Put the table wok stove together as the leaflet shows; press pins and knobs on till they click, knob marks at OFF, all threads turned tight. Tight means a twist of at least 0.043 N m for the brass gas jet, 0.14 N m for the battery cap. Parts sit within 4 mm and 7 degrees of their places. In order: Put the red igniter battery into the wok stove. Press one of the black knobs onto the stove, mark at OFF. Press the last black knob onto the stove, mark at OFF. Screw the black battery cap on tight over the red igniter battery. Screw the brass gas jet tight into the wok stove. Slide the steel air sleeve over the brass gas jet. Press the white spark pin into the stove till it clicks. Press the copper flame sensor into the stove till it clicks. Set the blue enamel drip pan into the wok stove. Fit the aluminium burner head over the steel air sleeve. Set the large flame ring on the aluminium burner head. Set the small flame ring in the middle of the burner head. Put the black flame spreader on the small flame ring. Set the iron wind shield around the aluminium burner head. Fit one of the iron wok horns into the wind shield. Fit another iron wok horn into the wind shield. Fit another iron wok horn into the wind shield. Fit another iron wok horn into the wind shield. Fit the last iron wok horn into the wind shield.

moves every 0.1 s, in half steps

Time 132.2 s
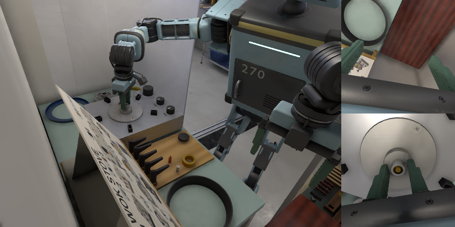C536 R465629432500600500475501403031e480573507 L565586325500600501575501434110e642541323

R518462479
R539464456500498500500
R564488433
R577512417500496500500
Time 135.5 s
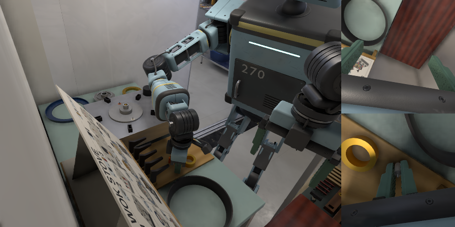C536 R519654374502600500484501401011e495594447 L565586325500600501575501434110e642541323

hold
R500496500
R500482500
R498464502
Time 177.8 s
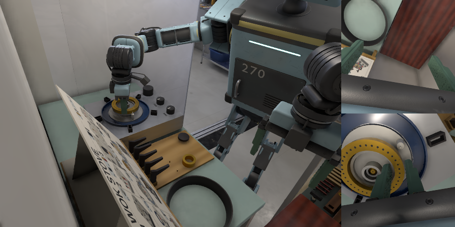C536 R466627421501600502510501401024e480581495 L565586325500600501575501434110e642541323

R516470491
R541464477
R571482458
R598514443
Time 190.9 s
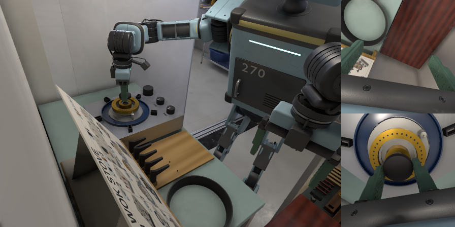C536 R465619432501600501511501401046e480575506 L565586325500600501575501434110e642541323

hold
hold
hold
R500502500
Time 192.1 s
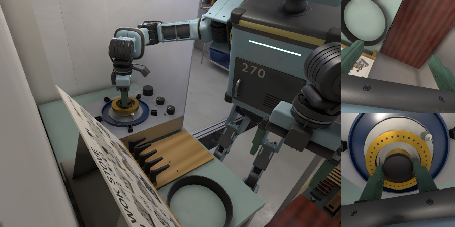C536 R465625432501600500511500401046e481576507 L565586325500600501575501434110e642541323

hold
hold
R498500500
hold
hold
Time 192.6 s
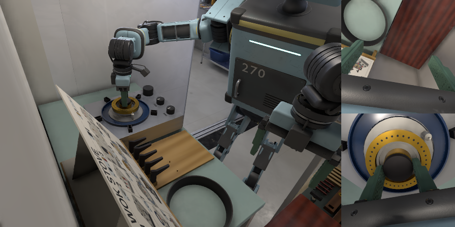C536 R465625432501600500511500401046e481576507 L565586325500600501575501434110e642541323

hold
R500500500500500500511
hold
hold
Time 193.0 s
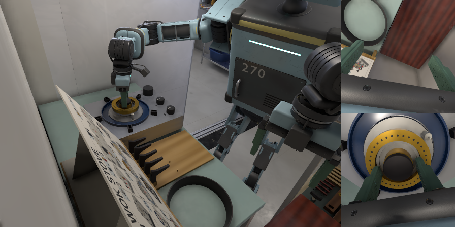C536 R465625432501600500510500401057e481576507 L565586325500600501575501434110e642541323

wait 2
R502494500
R502486500
R510472490
R526460472498500500500
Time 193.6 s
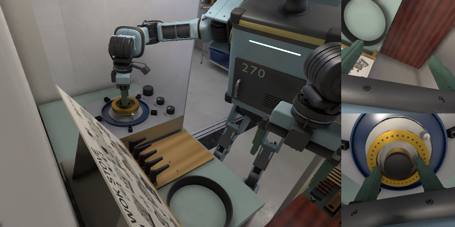C536 R466622431501600500510500401057e481576506 L565586325500600501575501434110e642541323

R548472448494498499500
R569498425490496498500
R579518413488494498500
R582524410486492497500
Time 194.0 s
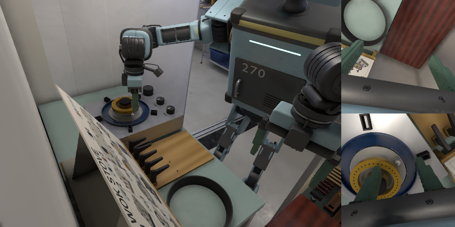C536 R479620417502600494513493401057e480580496 L565586325500600501575501434110e642541323

R582526410484492497500e506530438
R582526412484492499500e507528438
R582524412482492499500
R582526412482492497500
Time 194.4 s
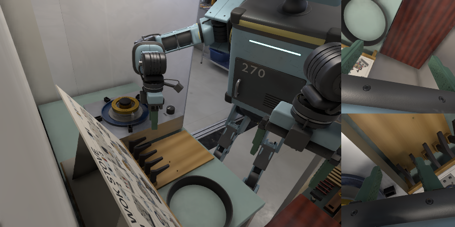C536 R497625397504598482519482404057e482587481 L565586325500600501575501434110e642541323

R582524412484492497500
R582524412485492495500
R582524412485492495500
R581524414484494497500e533526431
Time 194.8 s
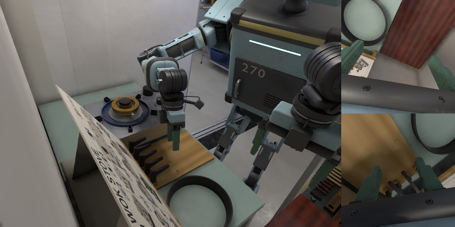C536 R516631378509595471524470408057e488595465 L565586325500600501575501434110e642541323

R571524426488496498500e532518437
R554522439494498499500
R533526464496498499500
R512534488
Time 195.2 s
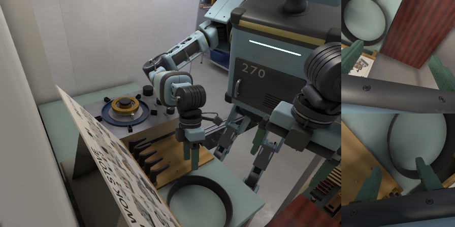C536 R528636364511594466525465410057e495599454 L565586325500600501575501434110e642541323

R500526500
hold
hold
hold
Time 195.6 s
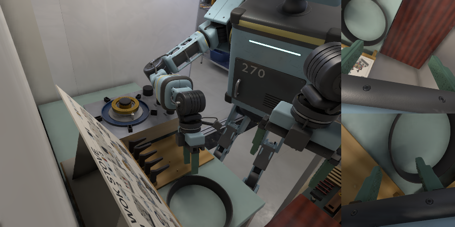C536 R528639364511593466525464410057e496600454 L565586325500600501575501434110e642541323

R498510500500500502463
R496520499
R496530499
R498536500
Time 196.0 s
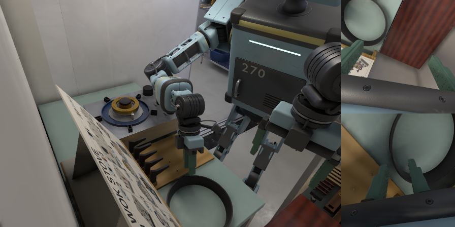C536 R528643364510593466526464410026e496602455 L565586325500600501575501434110e642541323

R503540496
R503540494
R503534493
R501528492
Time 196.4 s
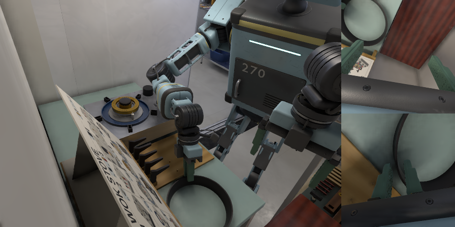C536 R528652363510593466526464410020e499605455 L565586325500600501575501434110e642541323

R501516494
hold
hold
hold
R500500500502500500480
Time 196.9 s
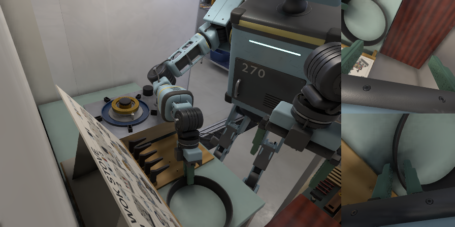C536 R529654362510593466526464410020e500606455 L565586325500600501575501434110e642541323

hold
hold
hold
hold
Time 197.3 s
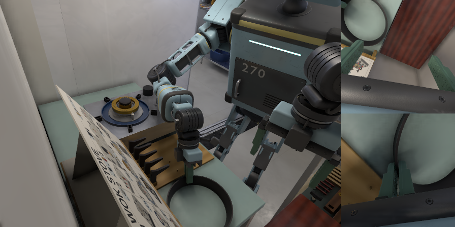C536 R528654362510594467526466410006e500606454 L565586325500600501575501434110e642541323

hold
R500482500
R500450498e486478497
R498414498e479464494
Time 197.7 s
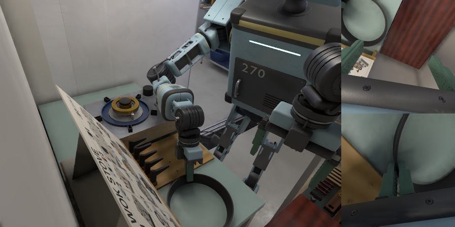C536 R528650363509594468526466409005e499604453 L565586325500600501575501434110e642541323

R498390502e477458494
R491386517496502497500e471458503
R477394534496504499500e465460524
R458418559496508499500e460470550
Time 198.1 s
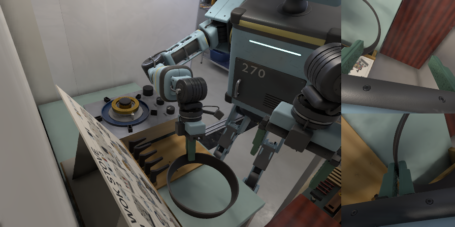C536 R526627366509594467525466409005e493594454 L565586325500600501575501434110e642541323

R444444579496510499500e459480578
R438470592498512498500e461486599
R435480596498512500500
R435486598498512500500
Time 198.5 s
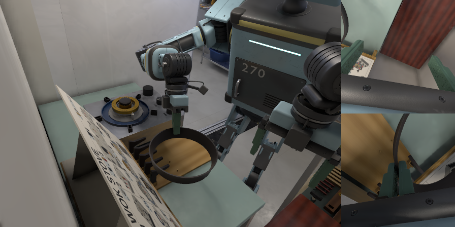C536 R513618385507594466517465408005e484590473 L565586325500600501575501434110e642541323

R435486598498512500500
R435486598498512500500
R435486600498512500500
R433486599498512500500
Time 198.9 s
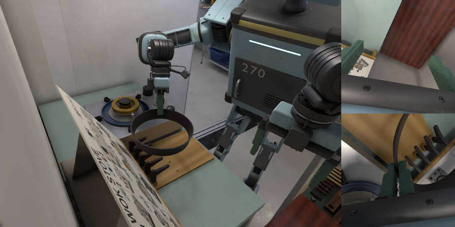C536 R499615407504594465509465407005e482585498 L565586325500600501575501434110e642541323

R433486597498512500500e514442621
R435486596500512500500e521430616
R435484596498512502500
R435486596498512502500
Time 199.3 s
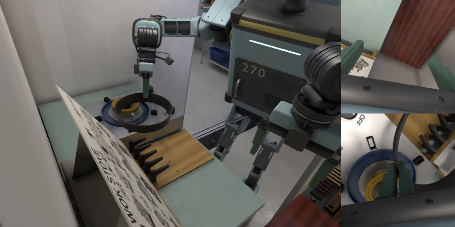C536 R486613425502594466502466406005e486570524 L565586325500600501575501434110e642541323

R437486598498512500500
R437494596498510500500
R438508594498508502500
R449532576498506502500
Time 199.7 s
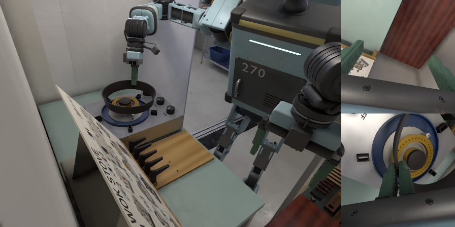C536 R470613449499594465495465406005e496551540 L565586325500600501575501434110e642541323

R472558542
R489568514500502500500
R498552502
R502528498
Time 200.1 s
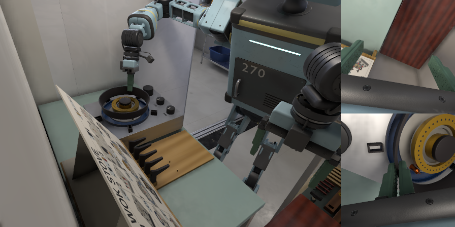C536 R466626455498594466493466406005e497551541 L565586325500600501575501434110e642541323

R502508500
hold
R500498498496500501500
R500498498
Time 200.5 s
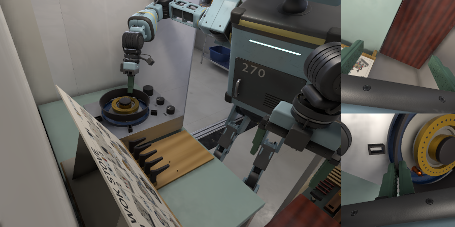C536 R467627455498594465493465406005e497551541 L565586325500600501575501434110e642541323

hold
R500498500
R500502500
R500508500496498499500
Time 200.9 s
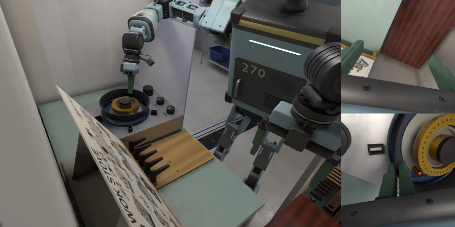C536 R467628455498594465493465407005e497551541 L565586325500600501575501434110e642541323

R500510498
R500508498498500500500
R500506498
R500508498
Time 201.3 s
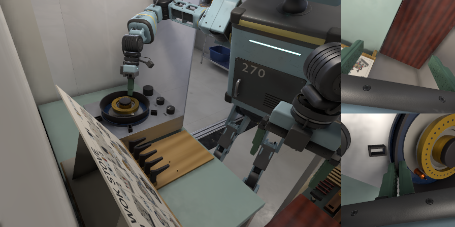C536 R466630455498594465494465406005e496552540 L565586325500600501575501434110e642541323

R500508500
R500508500
R500506498
R500498500
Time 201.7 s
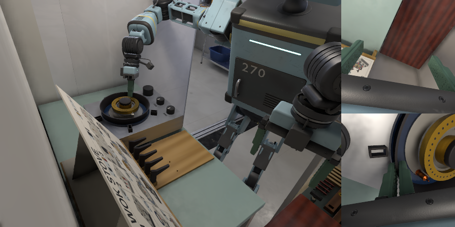C536 R466632455498594465494465407005e496553540 L565586325500600501575501434110e642541323

hold
hold
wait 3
R500498498498500500515
R500500498500500500500
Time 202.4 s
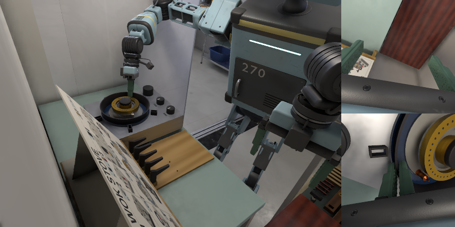C536 R466632455498594465494465407012e496553540 L565586325500600501575501434110e642541323

hold
hold
hold
R501488504
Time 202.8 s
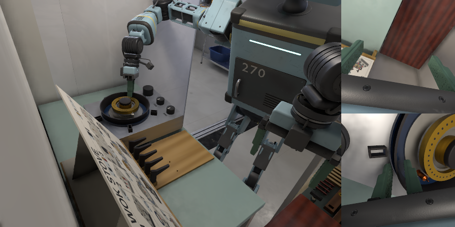C536 R466632455498594465494465406020e496553540 L565586325500600501575501434110e642541323

R502468511
R504444503500494500500
R508428481500486498500
R512440459505462497500
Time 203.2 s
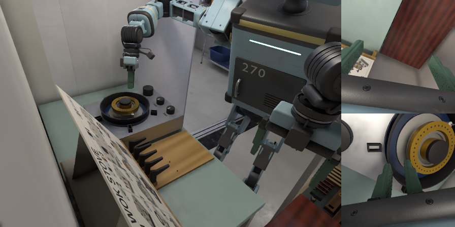C536 R468619453502594466502466406020e497550541 L565586325500600501575501434110e642541323

R517470444509430498500
R519492443511410496500
R518500448511404496500
R517502454512402500500e458578399
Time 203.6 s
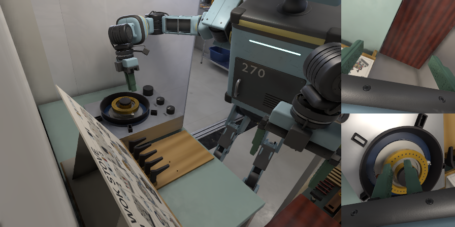C536 R471617441523596481560471425020e487569526 L565586325500600501575501434110e642541323

R514504456511402504500
R512504456511404506500
R510506457511404506500e476514402
R506504456511404508500e475476414
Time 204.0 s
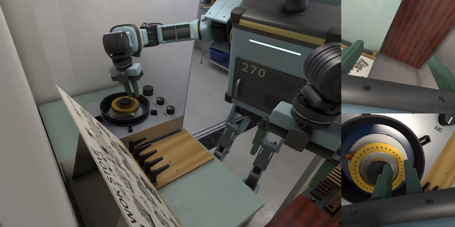C536 R474617432523597507596478484020e481578504 L565586325500600501575501434110e642541323

R505502454508404510500e478456423
R505504454506404511500e485456430
R503504454504404513500e489460437
R501502451502404513500e494468444
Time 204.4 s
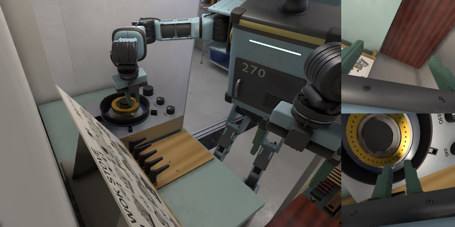C536 R475618421503598522584485553020e477569488 L565586325500600501575501434110e642541323

R502504447500404512500e499484453
R502502445498404512500e501492462
R502504443496404511500e501496472
R502502443494404511500e501496482
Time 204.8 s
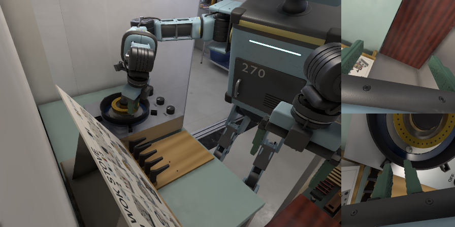C536 R475619409481597513528492596020e477566479 L565586325500600501575501434110e642541323

R505504442492404509500e502498490
R507508438491402506500e501500496
R510512435491404506500e500512498
R511528441491422504500e503522493
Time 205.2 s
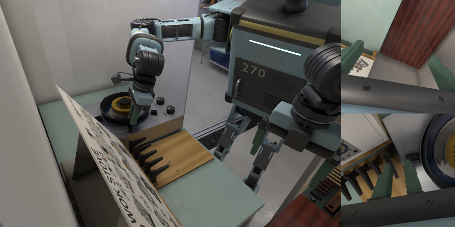C536 R477621396475596490458498591020e478567477 L565586325500600501575501434110e642541323

R509550451494448501500
R506554467496472501500
R503548486498490500500
R500528498
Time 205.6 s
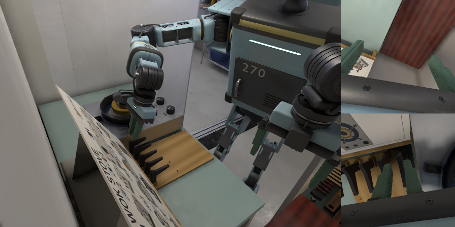C536 R478632390477596484442500581020e479572475 L565586325500600501575501434110e642541323

R500512502
hold
R500500500
hold
R498504500
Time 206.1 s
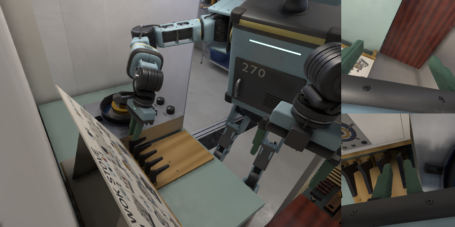C536 R478633390477596484442500582020e479573475 L565586325500600501575501434110e642541323

R498514502500502502500
R498528502
R498542500
R498544500
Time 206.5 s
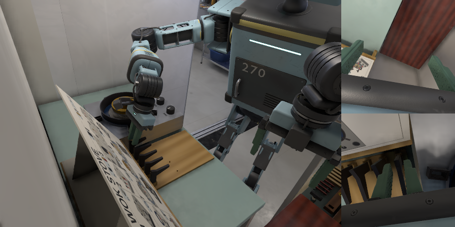C536 R478640390476596484443500582020e479576475 L565586325500600501575501434110e642541323

R500538500
R498524500
hold
hold
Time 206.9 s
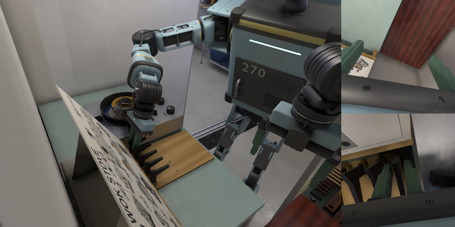C536 R478644390476596484443500582020e480578474 L565586325500600501575501434110e642541323

R500500500500500500480
R500500500
hold
hold
hold
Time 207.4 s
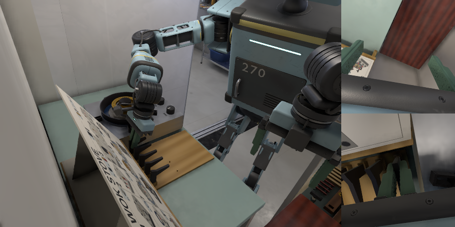C536 R477644390476596484443500582008e480578474 L565586325500600501575501434110e642541323

R500484500
R500460500
R500432500
R502416500
